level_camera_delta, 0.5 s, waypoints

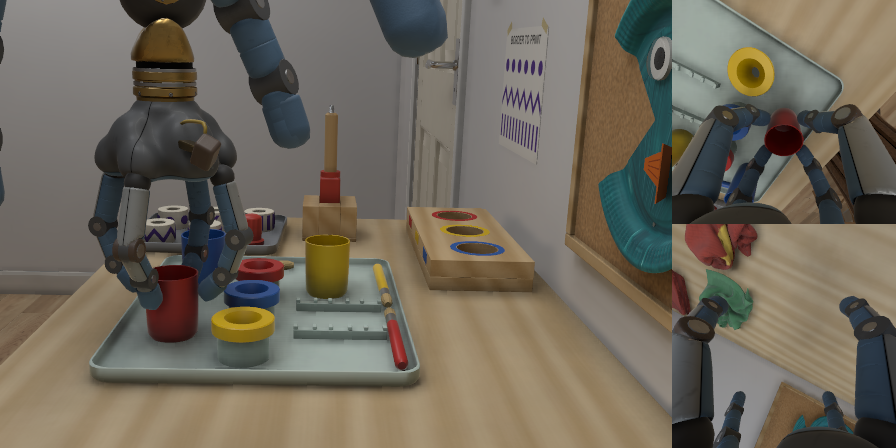R -71 26 297, 28 93 -24, 41 11 90, 195, tips 0 -110 179, 109 0 179, 0 109 179, -109 0 179. L -162 232 705, 0 100 0, -26 0 -97, 60, tips 0 40 179, 40 0 179, 0 -40 179, -40 0 179. Base. Camera 296, 1 24 97, 100 -2 0

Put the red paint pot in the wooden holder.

R500500500t500500500i500500500m500500500r500500500 L500500500499500500473t500488498i486500497m500513497r513500496 B500500500
